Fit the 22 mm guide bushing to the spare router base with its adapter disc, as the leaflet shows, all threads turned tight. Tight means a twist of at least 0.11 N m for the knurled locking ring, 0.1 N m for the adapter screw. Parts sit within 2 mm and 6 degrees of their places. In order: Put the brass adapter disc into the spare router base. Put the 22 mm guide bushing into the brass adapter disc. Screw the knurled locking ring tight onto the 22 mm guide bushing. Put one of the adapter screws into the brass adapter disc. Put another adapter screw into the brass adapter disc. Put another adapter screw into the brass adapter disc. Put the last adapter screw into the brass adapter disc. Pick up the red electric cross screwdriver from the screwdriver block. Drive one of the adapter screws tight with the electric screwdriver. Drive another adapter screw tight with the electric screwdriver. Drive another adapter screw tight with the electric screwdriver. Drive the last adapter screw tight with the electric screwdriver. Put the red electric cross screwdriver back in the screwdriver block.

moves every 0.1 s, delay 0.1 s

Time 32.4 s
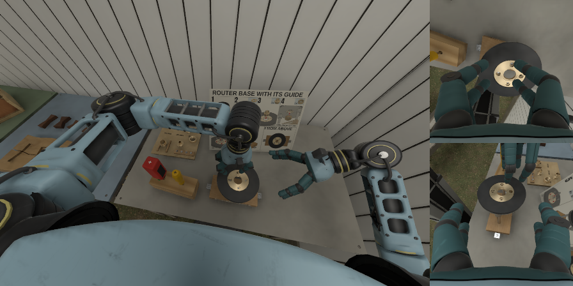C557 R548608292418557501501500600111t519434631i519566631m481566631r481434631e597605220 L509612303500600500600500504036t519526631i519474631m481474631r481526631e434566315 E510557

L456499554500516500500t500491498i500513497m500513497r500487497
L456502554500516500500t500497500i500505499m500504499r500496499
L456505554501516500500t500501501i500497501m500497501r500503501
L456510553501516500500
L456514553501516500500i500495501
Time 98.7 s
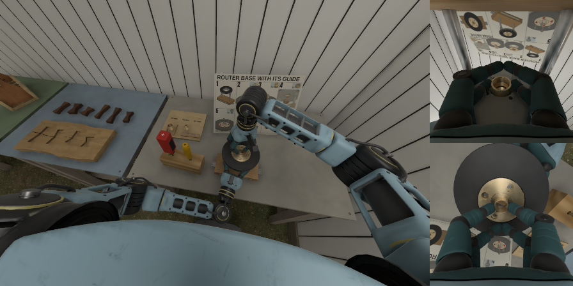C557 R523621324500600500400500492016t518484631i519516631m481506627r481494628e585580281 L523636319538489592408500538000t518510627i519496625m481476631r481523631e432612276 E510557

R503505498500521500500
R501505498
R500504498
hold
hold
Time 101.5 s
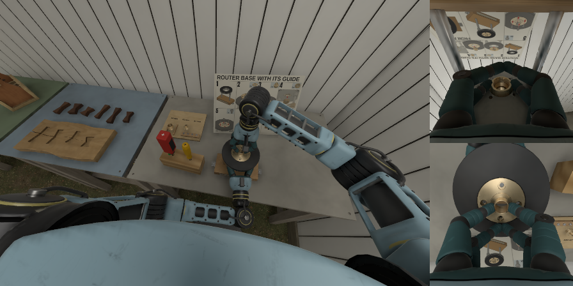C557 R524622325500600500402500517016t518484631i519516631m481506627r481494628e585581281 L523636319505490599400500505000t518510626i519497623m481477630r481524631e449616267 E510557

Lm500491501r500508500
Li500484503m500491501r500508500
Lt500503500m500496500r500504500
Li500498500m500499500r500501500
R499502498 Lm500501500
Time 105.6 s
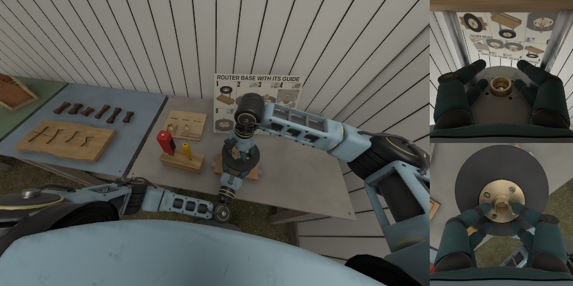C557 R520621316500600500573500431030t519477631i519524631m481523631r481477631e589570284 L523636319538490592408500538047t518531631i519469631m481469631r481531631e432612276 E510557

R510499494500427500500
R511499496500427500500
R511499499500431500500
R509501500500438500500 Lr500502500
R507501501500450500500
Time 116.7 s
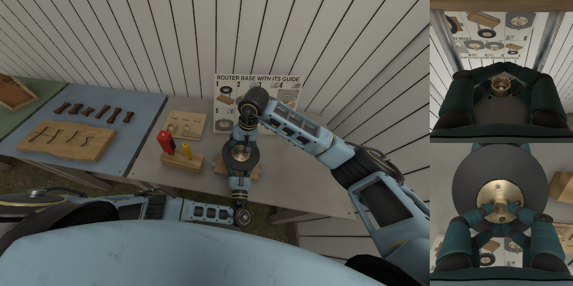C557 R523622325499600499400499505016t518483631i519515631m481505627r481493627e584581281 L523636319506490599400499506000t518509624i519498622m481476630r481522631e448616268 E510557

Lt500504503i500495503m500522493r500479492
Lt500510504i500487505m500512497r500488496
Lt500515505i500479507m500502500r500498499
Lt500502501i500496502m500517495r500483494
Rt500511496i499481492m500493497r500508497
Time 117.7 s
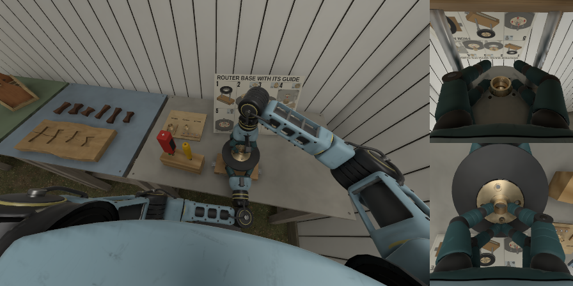C557 R524622325500600499400500505016t518483631i519515631m481505628r481493628e585581282 L523636319505490599400500505041t518530631i519472630m481471630r481529631e449616268 E510557

Lm500497501r500503500
Lm500499500r500501500
R501503500 Lm500501500
R501500500i499480492m500492496 Lm500501500
R500498500501496499500
R498498499501487499500
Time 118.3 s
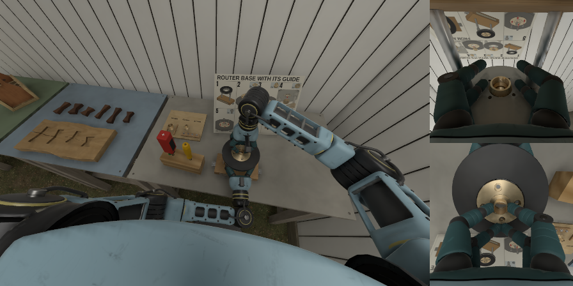C557 R524622325500600499400500505016t518483631i519515631m481505628r481493628e585581281 L523636319505490599400500505046t518531631i519469631m481469631r481531631e449616267 E510557

R496498499501474499500i499480491
R493499498501458500500i499480491 L499499499
R492499497500450500500i499480491
R493499495500450500500i499480491
R495499495500459500500i499480491
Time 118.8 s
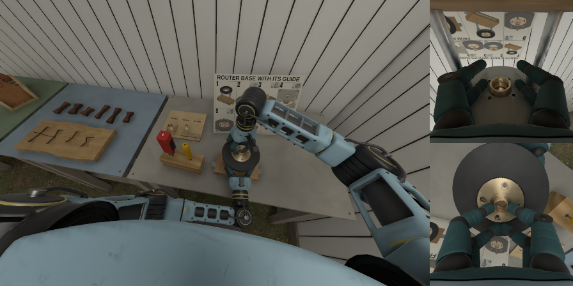C557 R521622324500600500409500458016t518483631i519516631m481505628r481493628e584578283 L523636319505490599400500505046t518531631i519469631m481469631r481531631e449616267 E510557

R497499496500473500500i499480491
Ri499480491
Ri499480491
Ri499480491
Ri499480491
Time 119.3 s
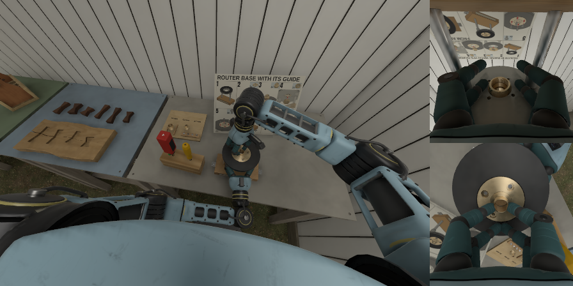C557 R520622323500600500421500438015t518484630i519515631m481505628r481493628e584577283 L523636318505490599400500505046t518531631i519469631m481469631r481531631e449616267 E510557

Ri498480491
Ri498480491
Ri498480491
Ri498480491 L502500499
Ri498480491
Ri498480491
Ri498480491
Ri498480491
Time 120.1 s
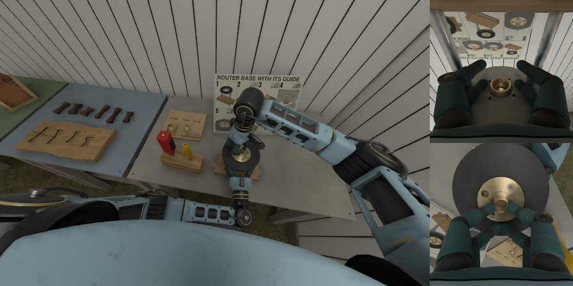C557 R520622323500600500422500438015t518484630i519516631m481505628r481493628e584577283 L523636319505490599400500505046t518531631i519469631m481469631r481531631e449615267 E510557

Ri498480491
Ri498480491
Rt500507497i499483493m500494497r500506497
Rt500503499i499494498m500498499r500502499
Rt500499500i500501500m500501500r500499500
Rt500497500i500503500m500503500r500497500
Rt500495500i500505500m500505500r500495500
Rt500493501i500506500m500512502r500489502
Rt500497500i500505499m500513502r500489502
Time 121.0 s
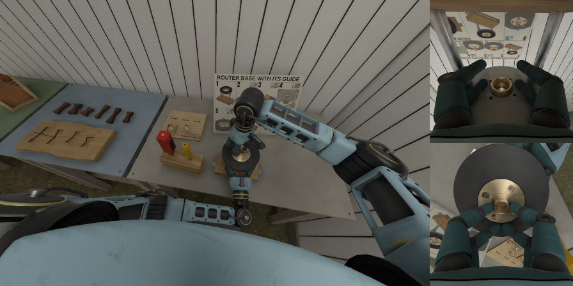C557 R520622323500600500422500438026t518478631i519521632m481511628r481488628e584577283 L523636319505490599400500505046t518531631i519469631m481469631r481531631e449615267 E510557

Rt500499500m500511502r500490502
R499499499500499500500i500501500m500507502
R498499498500490500500r500496501 L499499499500506500500
R497498496500478500500 L498499499500512500500
R495499494500461500500m500502500 L497499499500518500500
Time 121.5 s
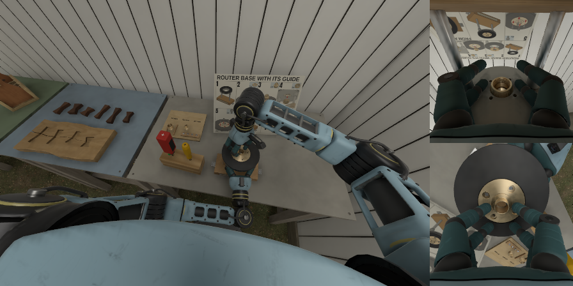C557 R520621323500600500427500432030t518477631i519524631m481522631r481478630e584577283 L523636319509490599400499509046t518531631i519469631m481469631r481531631e446615268 E510557

R494499492501446500500m500501500 L496500500500520500500e465495520
R495500490500435500500 L496500499500521500500
R497499488500430500500 L497500500500521500500
R499499487500428500500 L498500499500516500500
R501499487500428500500
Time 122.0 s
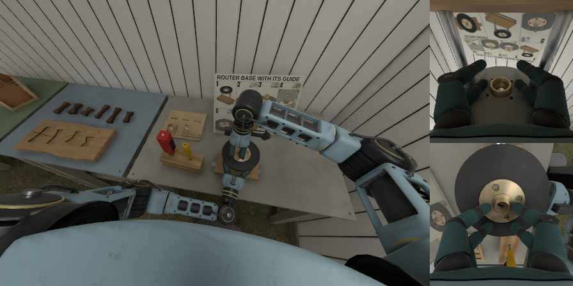C557 R519621320500600500500500400030t518477631i519524631m481523631r481478631e586573284 L523636319535490593406500535046t518531631i519469631m481469631r481531631e433613275 E510557

R503499488500428500500
R506500489500428500500
R507500491500428500500
R509500492500428500500
R510499494500428500500
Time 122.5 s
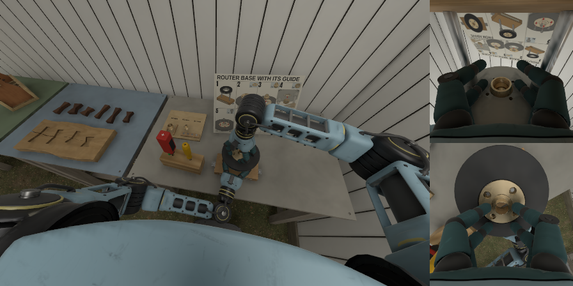C557 R521621316500600500583500444030t518477631i519524631m481523631r481478631e590569283 L523636319538490592408500538046t518531631i519469631m481469631r481531631e432612276 E510557

R510499495500428500500
R510500498500434500500
R508501499500443500500 Lr500501501
R506501500500461500500
R503500499500478500500
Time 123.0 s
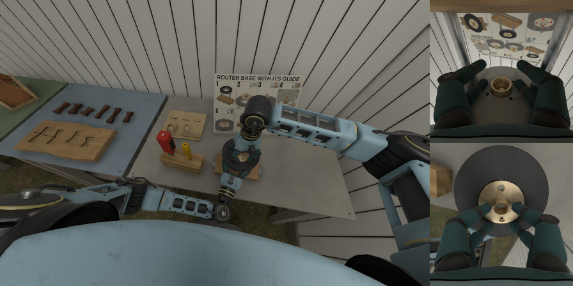C557 R524621315500600500597500524030t518477631i519524631m481523631r481478631e593566282 L523636319538490592408499538046t518531631i519469631m481469631r481531631e432612276 E510557

hold
hold
hold
Lr500501500
hold
hold
L499499500r500501499
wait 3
Rt500510500i500489499m500490500r500510500 Lt500490500i500510500m500511500r500490500
Rt500502500i500495499m500496500r500503500 Lt500489500i500512500m500512500r500489500
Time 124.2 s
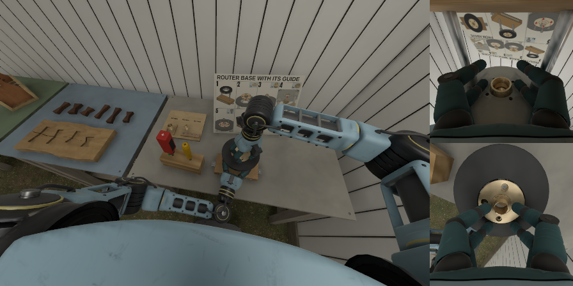C557 R525621315500600500595500532030t518477631i519523631m481523631r481478631e594566282 L523636319538490592408500538045t518531631i519469631m481469631r481530631e431612276 E510557

Rt500502500i500497500 Lt500492500i500508500m500508500r500492500
Rm500495500r500504500 Lt500499499i500503499m500505498r500497499
Lt500498498i500506497m500510496r500491497
Lt500494497i500512495m500516494r500485495
Rt500501499i500497499m500498499r500501499 Lt500494498i500511496
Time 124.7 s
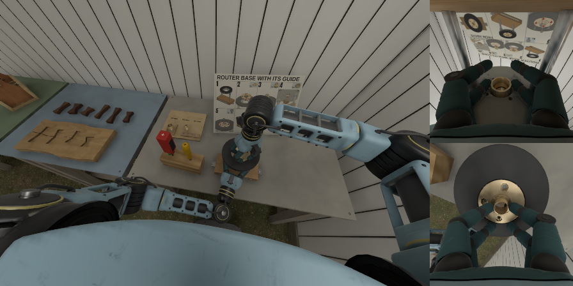C557 R525621315500600500595500532022t518481631i519519631m481514631r481485631e594566282 L523636319538490592408500538023t518521629i519481629m481476631r481524631e431612276 E510557

Rt500506498i500490497m500493497r500507497 Li500507498
Rt500510497i500484494m500487494r500512495
Rt500511497i500484494m500486494r500513495
hold
Rm500493497
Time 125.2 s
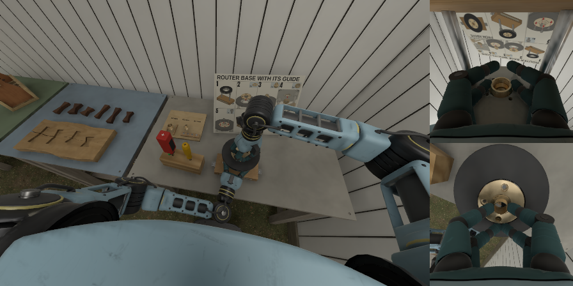C557 R525621315500600500595500532017t518483630i519516630m481505627r481493628e594566282 L523636319538490592408500538010t518516628i519490627m481476630r481524630e431612276 E510557

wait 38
R499500499500505500500
R497500499500515500500
R495499499500530500500
R492499499500547500500
R490499500500560500500
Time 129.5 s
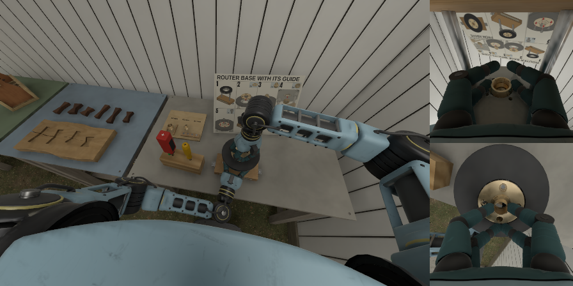C557 R524621315500600500599501514016t518483630i519516630m481505628r481493628e593567282 L523636319538490592408500538010t518516628i519490627m481476630r481524631e431612276 E510557

R489500501500567500500
R489500502500570500500
R489500504500572500500
R490500505500572500500 L499499499
R491499507500572500500
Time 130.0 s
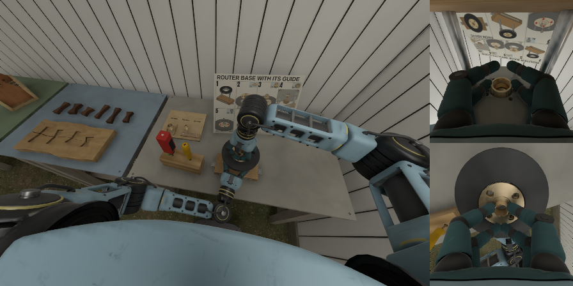C557 R520621316500600500572500431016t518484630i519516630m481505628r481493628e588570283 L523636319538490592408499538010t518516628i519490627m481477630r481524631e431612276 E510557

R493499508500572500500 Lm500514496
R495499510500572500500
R497499510500572500500
R500500511500572500500
R503500510500572500500
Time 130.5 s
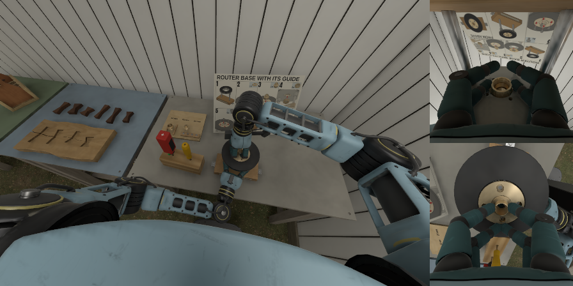C557 R519621320500600500484500401016t518484630i519517631m481505628r481493628e585574284 L523636319538490592408500538010t518516628i519490627m481477630r481524631e431612276 E510557

R505500510500572500500
R507500508500572500500
R509499507500572499500e497514495
R509500504500569499500
R509499502500562499500
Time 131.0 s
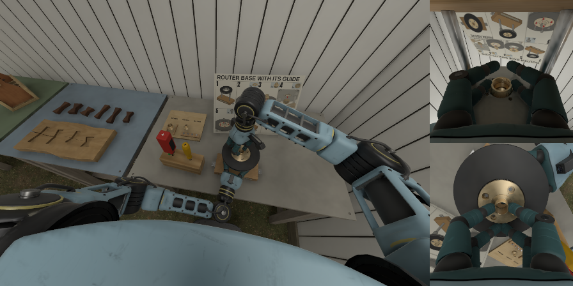C557 R521621324500600500410500457016t518484630i519517631m481505628r481493628e584579282 L523636319538490592408500539010t518516628i519490627m481476630r481524631e431612276 E510557

R508501500501549500500
R505504499500530500500
R503506499t501507497i500486495m500496498r500505498
R500505498500505500500t501508497i500484494m500494497r500506497
Rr500507497
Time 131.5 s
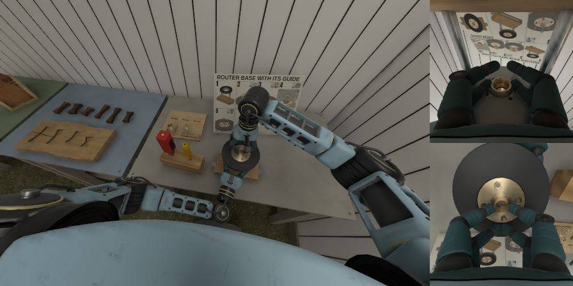C557 R524622325500600500400500508016t518484630i519516631m481505628r481493628e584581281 L523636319538490592408499539010t518516628i519490627m481476630r481524631e431612276 E510557

R500504498
Rt500509497
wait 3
Lt500494498i500508496m500524491r500477491
Lt500486494i500519489m500535483r500465483
L499500499501498499500t500486493i500520488m500538480r500463480
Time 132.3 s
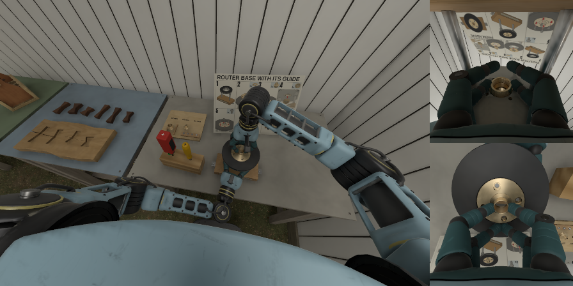C557 R524622325499600500400499509016t518484630i519516630m481505628r481493628e585581281 L523636319538490592408499539003t518513627i519493625m481476630r481523630e431612276 E510557

L500500499501494499500t500491495i500514492
L501500498500488500500t500497499i500505498m500531487r500471487
L501499498500484500500t500504501i500496502m500522492r500480492
L501499498500482500500t500510504i500487505m500512497r500489497
L501500498500481500500t500515505i500479507m500502500r500499500
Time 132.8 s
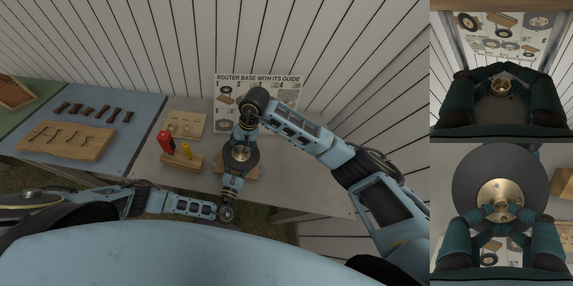C557 R524622325499600500400500509016t518484630i519516630m481505628r481493628e585581281 L523636319528490596404500528000t518511626i519497624m481476630r481523631e438614273 E510557

L501500499500482500500t500508503i500488505m500509498r500492498
L501500499499484500500t500492497i500510496m500525491r500475490
L501499499500488500500t500478490i500529483m500539480r500462480
L501499499500492500500t500480491i500528484r500462480
Lt500489495i500516490m500538480
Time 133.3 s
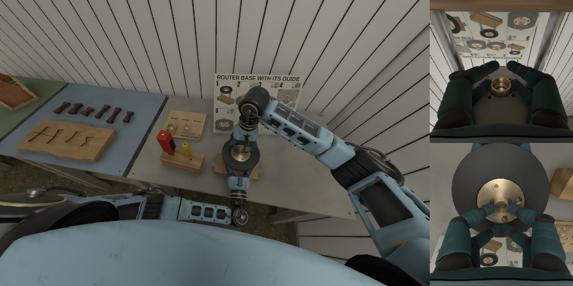C557 R524622325499600500400499509016t518484630i519516630m481505628r481493628e585581281 L523636319507490599400499507000t518509625i519498623m481477630r481523631e448615268 E510557

Lt500498500i500504499m500530487r500470486
Lt500504502i500495503m500521493r500479492
Lt500510503i500487505m500512497r500489496
Lt500515504i500479507m500502500r500498499
Lt500503501i500495502m500517495r500483494
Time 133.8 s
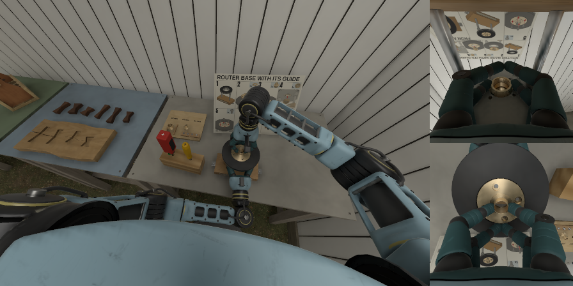C557 R524622325499600500400499509016t518484630i519516630m481505628r481493628e585581281 L523636319505489599400499505008t518515628i519491626m481476630r481524631e449615268 E510557

Rt500510496m500492496r500508496 Li500502499m500517495
Ri500484494 Lt500501500i500499500m500508498r500491497
Lt500511502i500486503m500497500r500503500
Lt500514503i500481504m500493501r500507501
Lm500492501r500508501
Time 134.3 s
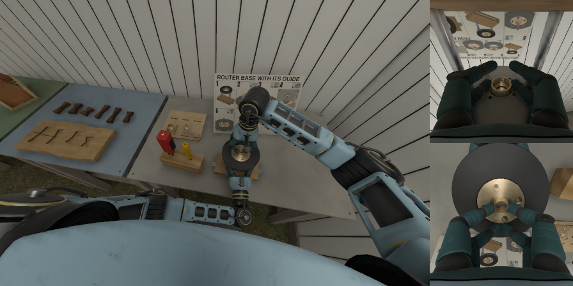C557 R524622325499600500400499509016t518484630i519516630m481505628r481493628e585581281 L523636319505489599400499505028t518524630i519480629m481475631r481525631e449615268 E510557

Li500492501r500506500
Lm500497500r500503500
hold
R500502499
R500499499
R500498499500496499500
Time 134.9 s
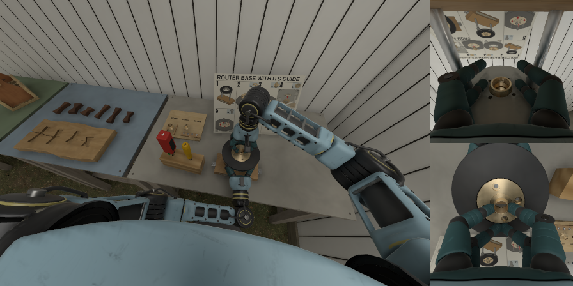C557 R524622325500600500400500509016t518484630i519516630m481505628r481493628e585581281 L523635319505489599400499505046t518531631i519469631m481468631r481532631e449615267 E510557

R498497499501488499500 Lr500499500
R496498498501477499500t501508497i499486495m500495497r500506497
R493498497501464500500t501504499i499491497m500499500r500501500
R493498496500457500500t501503500i499493498m500501501r500499501 L499500498
R493499496500456500500t500505499i499491497m500499500r500501500
